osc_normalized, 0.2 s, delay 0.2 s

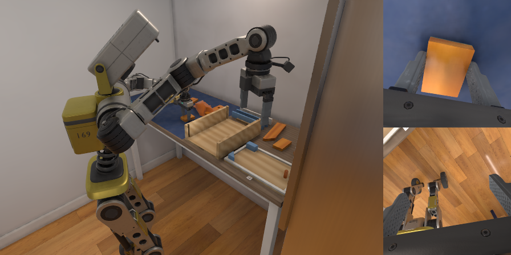R 453 -327 427, 0 0 -100, 0 -100 0, 110. L 450 466 25, 0 0 -100, -31 95 0, 55. Base. Camera 101 -886 748, 24 83 -50, 96 -29 -4

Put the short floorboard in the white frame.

[0.000, 0.000, 0.000, 0.000, 0.000, 0.000, -1.00, -0.072, -0.013, 0.245, 0.001, -0.002, 0.049, 0.18, 0.000, 0.000, 0.000]
